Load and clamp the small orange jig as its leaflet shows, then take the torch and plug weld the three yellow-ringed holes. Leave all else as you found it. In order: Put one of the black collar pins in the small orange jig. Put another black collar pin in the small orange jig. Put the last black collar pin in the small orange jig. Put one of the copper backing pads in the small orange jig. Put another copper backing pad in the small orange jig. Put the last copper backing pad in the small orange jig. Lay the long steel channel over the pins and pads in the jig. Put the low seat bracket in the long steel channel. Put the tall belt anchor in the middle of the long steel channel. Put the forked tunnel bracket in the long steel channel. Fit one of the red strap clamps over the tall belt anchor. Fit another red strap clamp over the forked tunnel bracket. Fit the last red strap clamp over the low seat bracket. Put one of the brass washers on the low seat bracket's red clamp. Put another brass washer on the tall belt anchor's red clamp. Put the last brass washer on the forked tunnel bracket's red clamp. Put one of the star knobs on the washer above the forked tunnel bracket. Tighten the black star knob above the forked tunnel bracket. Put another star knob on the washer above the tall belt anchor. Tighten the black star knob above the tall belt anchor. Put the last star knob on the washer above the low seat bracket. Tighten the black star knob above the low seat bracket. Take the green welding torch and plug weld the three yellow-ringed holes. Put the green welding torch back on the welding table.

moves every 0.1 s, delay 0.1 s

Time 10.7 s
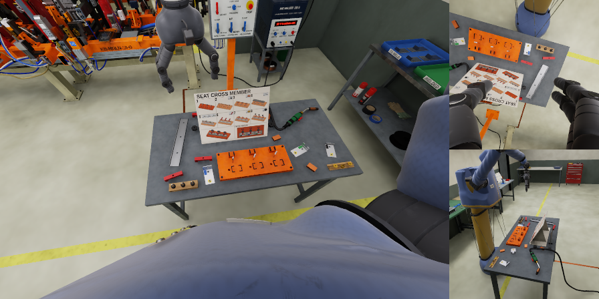C558 R474580362500600500407500464117t500427677i515567678m485567678e578457350 E492558

R490559477500487501500t500508500i500488500m500488500e479530526
R490559479500486501500t500508500i500488500m500488500e476531525
R491559479500486501500t500509500i500488500m500488500e474534525
R491559478500487501500t500509500i500488500m500488500e472536524
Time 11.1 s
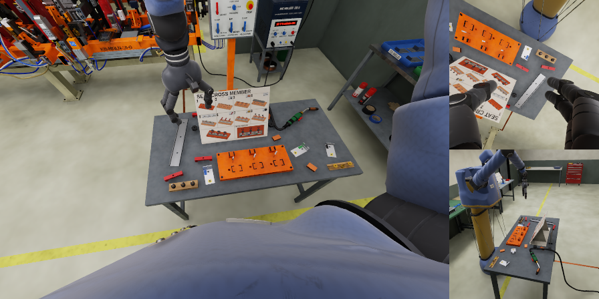C558 R471605353500600500416500446094t500436677i515553678m485553678e567469361 E492558

R491559478500487500500t500510500i500488500m500488500e470538523
R490559478501486501500t500509500i500488500m500488500e468540521
R491559478501486501500t500509500i500488500m500488500e467542520
R491559478500487501500t500511500i500487500m500487500e468545519
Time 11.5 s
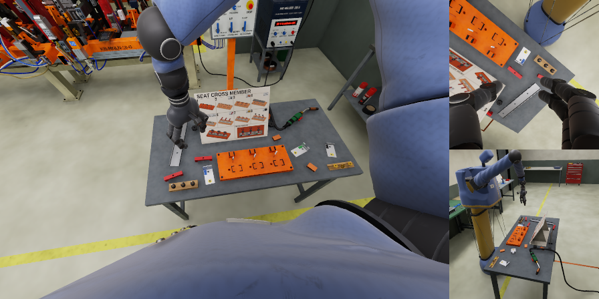C558 R467631344500600500428500430069t500447677i515539678m485539678e553484370 E492558

R491559478500487500500t500512500i500494500m500494500e465545516
R491559479501486500500t500512500i500494500m500494500e465548514
R490559479501486501500t500513500e467549512
R491559479500487501500t500513500e468551509
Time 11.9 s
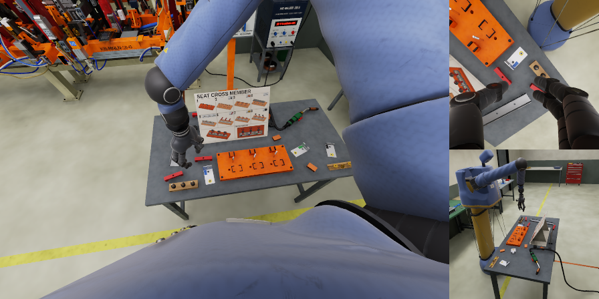C558 R464656336501600500443500418046t500460677i515529678m485529678e537502376 E492558

R492557479500487500500t500505499i500495499m500495499e468550506
R492551482501489500500t500503500i500499500m500499500e474546505
R494543486501492501500t500502500e480540502
R497531492500495501500t500503500
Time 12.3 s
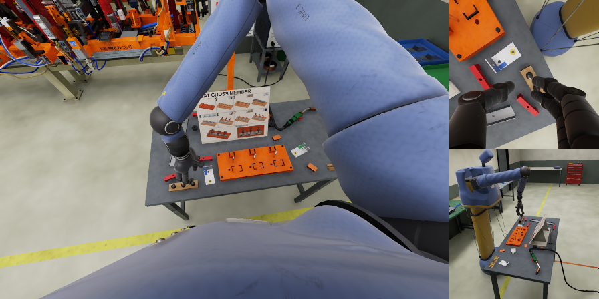C558 R461681328501600500460500409031t500470677i515524678m485524678e523523379 E492558

R499520496
R499509499
hold
hold
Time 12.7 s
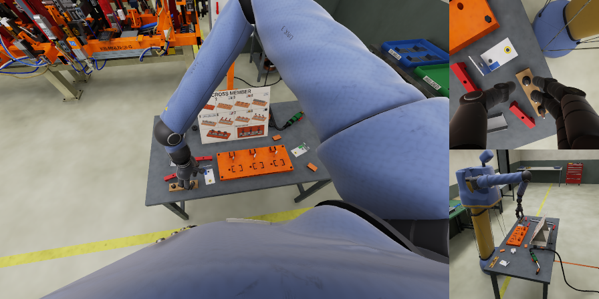C558 R460690326500600500464500407029t500473677i515525678m485525678e520532380 E492558

hold
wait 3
R498498498
hold
hold
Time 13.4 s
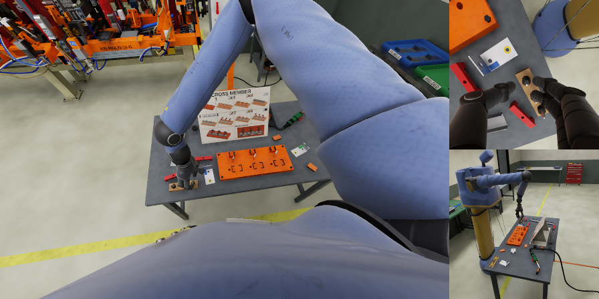C558 R459690326500600500464500407029t500473677i515525678m485525678e520532380 E492558

hold
R499506497
R498513496
R498517497e503527503
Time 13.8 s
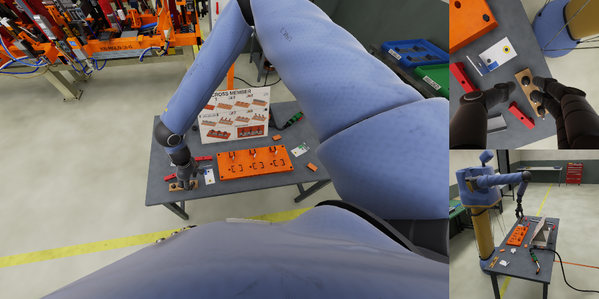C558 R459692325500600500464499407029t500473677i515525678m485525678e519532380 E492558

R498517499501500500500e509534505
R499516499e508530504
R500512499
R499507499
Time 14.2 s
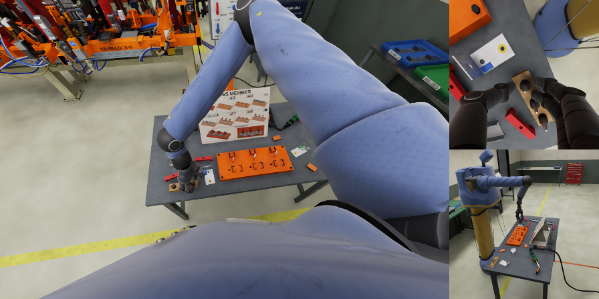C558 R459700325500600500463500407029t500473677i515525678m485525678e521544381 E492558

hold
R499501499
Rm500502501
hold
R499499499
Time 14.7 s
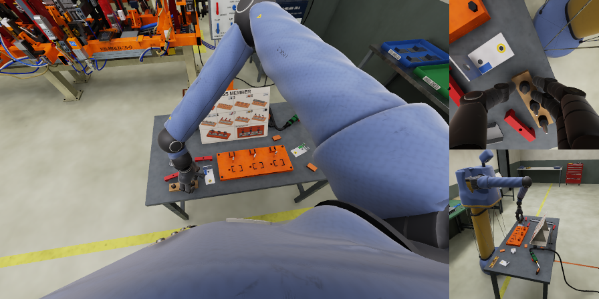C558 R459700325499600500464500407029t500473677i515525678m485524677e522546381 E492558

R499498499m500502501
R499498499m500502501
Rm500502501
Rm500501500
Rm500500499
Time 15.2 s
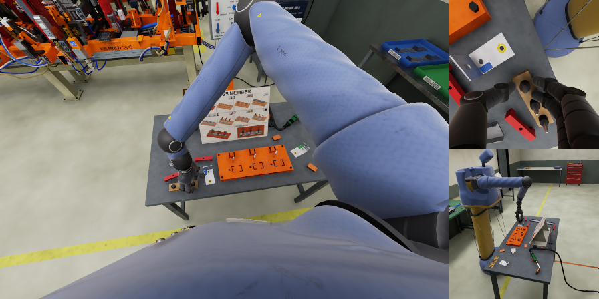C558 R459700325500600500463500407030t500473677i515525678m485526679e521545381 E492558

Rt500504500i500495500m500495500
Rt500505500
R500499499t500505500i500494500m500495500
Rt500505500i500494500m500494500
Rt500505500i500495500m500494500
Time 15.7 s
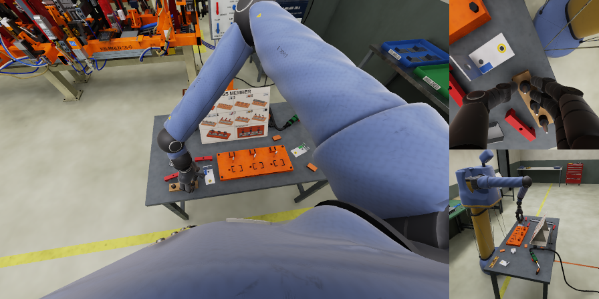C558 R459700325500600500463500407021t500477677i515521678m485522678e521545381 E492558

Rt500505500i500494500m500494500
Rt500505500i500494500m500494500
Rt500500499i500498500m500499500
Rt500503498i500498498m500497498
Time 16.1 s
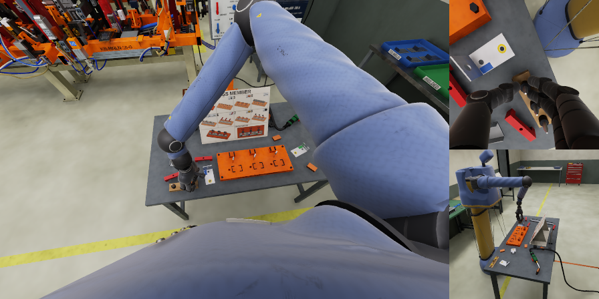C558 R459700325500600500463500407012t500481677i515515679m485517679e521545381 E492558

Rt500506497i500496497m500495497
Rt500509497i500495497m500494497
hold
hold
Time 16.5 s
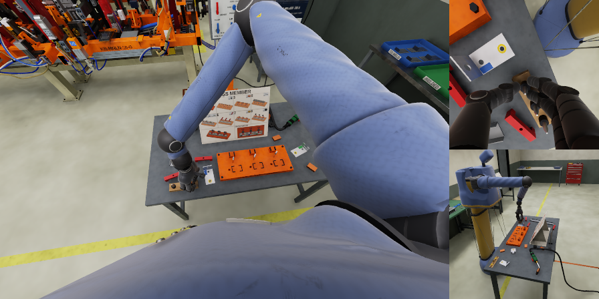C558 R459700325500600500463500407010t500482676i515514677m485515678e521545381 E492558

R500493499
R500487499m500494498
R499484499
R501482499
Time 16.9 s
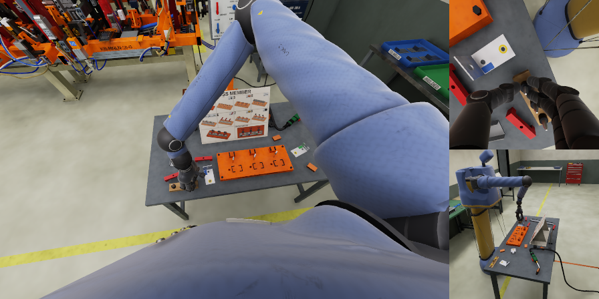C558 R460698325500600500463500407010t500483676i515514677m485516678e522544381 E492558

R509478502500503499500
R520475505500506500500e523478503
R537482509500511500500e542483507
R552492512500515500500e558492509
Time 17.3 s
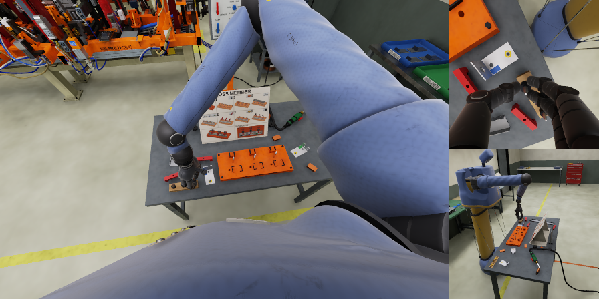C558 R464689326500600500460500408010t500483676i515514677m485516678e527536382 E492558

R562499515500517500500e569499508
R564500516500518500500e574498505
R563500515500518500500e576498501
R562500515500518499500e576497497
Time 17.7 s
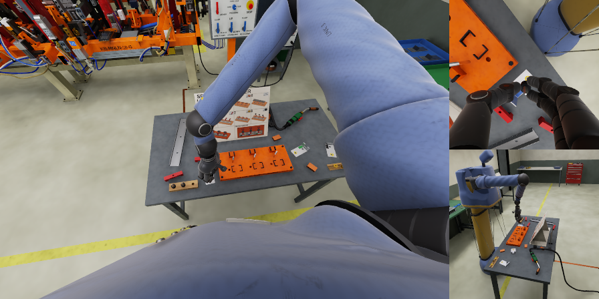C558 R487687332499600501439500420010t500483676i515514677m485516678e553533385 E492558

R562500515500518499500e578497492
R562499515500518499500e580495487
R563499515500518499500e583496481
R563499515500518499500e582495476
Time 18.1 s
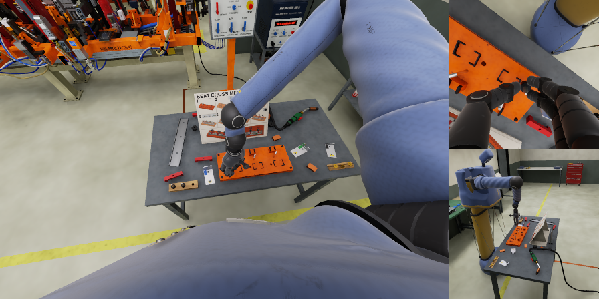C558 R514688339500600500421500439010t500483676i515514677m485516678e585532382 E492558

R563499515500518499500e580494471
R562499515500517500500e578495465
R562500515500517499500e576496461
R560500515500517499500e573499457
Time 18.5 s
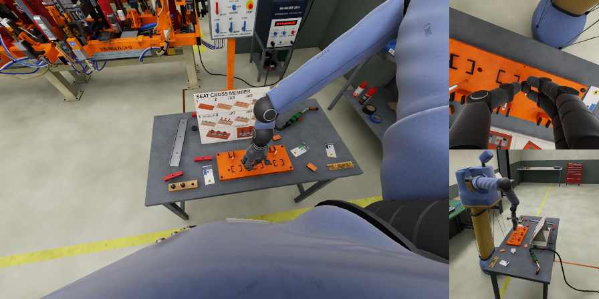C558 R540688346500600500408500461010t500483676i515514677m485516678e618530370 E492558

R551502513501515499500e568512456
R541504510501512499500e561524457
R525509506500507499500e542530469
R510512503500503499500e522529483
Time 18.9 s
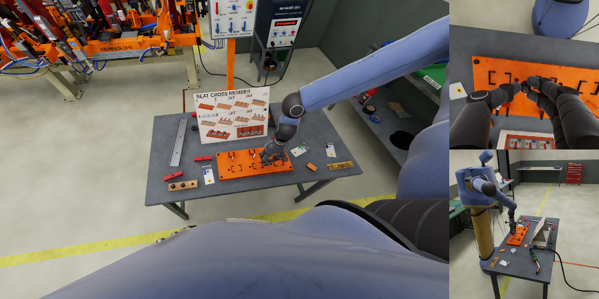C558 R562689352500600500402500482010t500483676i515514677m485516678e646534353 E492558

R500509500e510519493
R498503499e505508496
Re504500497
hold
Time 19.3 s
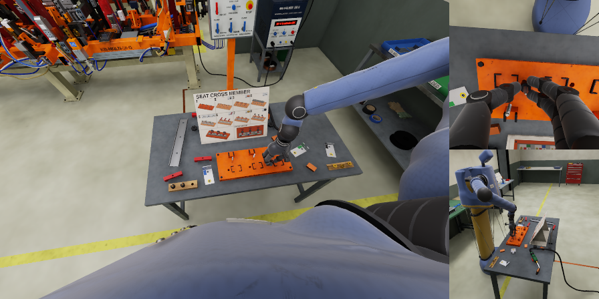C558 R565693353500600500401500485010t500483676i515514677m485516678e651542349 E492558

hold
hold
hold
hold
